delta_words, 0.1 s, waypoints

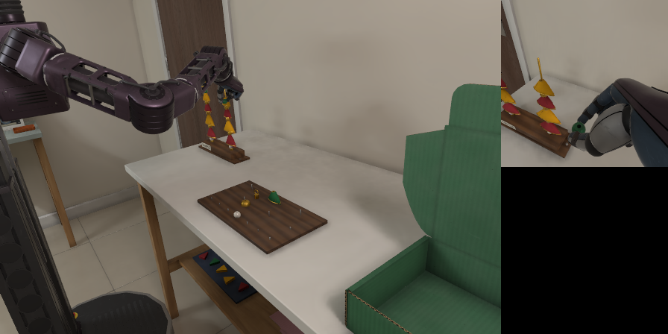R -100 212 1103, -37 82 44, 77 1 63, 5, tips 14 27 104, 13 51 105, 6 37 54, -8 36 48, -19 35 44. Base. Camera 458, -3 38 93, 100 9 0

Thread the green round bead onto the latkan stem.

R right 8 up 47 away 71 tipaway 0 close 5t501506498i501494498m500500501r500499501l501500500 B500501500
